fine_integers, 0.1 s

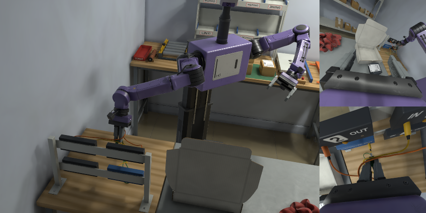R 255 -737 239, 22 -23 -95, -72 -69 0, 12. L 460 53 397, 31 -92 -25, -87 -38 32, 94. Base. Camera 1415 -1247 1222, -72 45 -53, 51 86 4
25549,-73745,23856,27418,-11684,4506,1205,46046,5312,39701,17684,-8662,10760,9400,0,0,0

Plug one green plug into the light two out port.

26845,-73952,24537,27898,-10755,4582,0,46048,5318,39691,17685,-8659,10759,9400,-2,0,-1
